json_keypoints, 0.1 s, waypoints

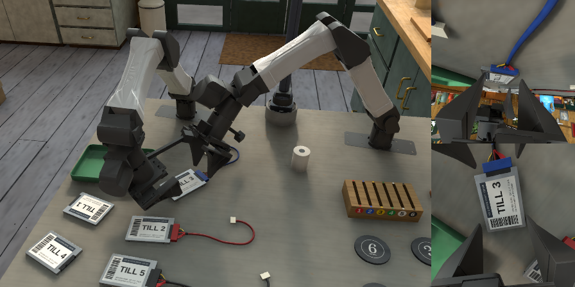R 406 -227 29, -25 18 -95, 59 81 0, 75. L 330 -162 28, 54 -39 -74, 59 81 1, 58. Camera 1034 53 687, -76 -20 -62, -25 97 0
{"right": {"points": [436.7, -248.5, 143.4, 378.3, -265.0, 29.5, 434.5, -188.4, 29.2]}, "left": {"points": [264.5, -114.5, 116.6, 352.7, -130.4, 27.8, 306.4, -193.1, 27.3]}}

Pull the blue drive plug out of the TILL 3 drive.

{"right": {"points": [438.6, -248.0, 139.1, 380.3, -264.5, 25.2, 436.4, -187.9, 24.9]}, "left": {"points": [263.9, -114.0, 117.4, 352.1, -130.0, 28.6, 305.8, -192.8, 28.2]}}
